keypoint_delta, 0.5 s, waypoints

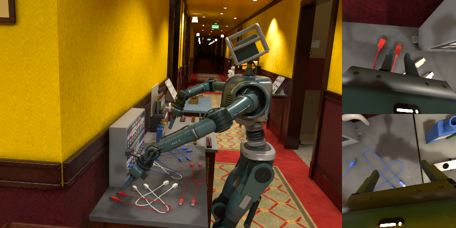R 19 487 2013, -33 94 3, 9 -1 100, 110. L -168 590 1301, -55 82 16, 27 0 96, 29. Base. Camera 645, 1 20 98, 100 -4 0

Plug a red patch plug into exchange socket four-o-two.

R500500500 L480538498509501509501501512 B500500500
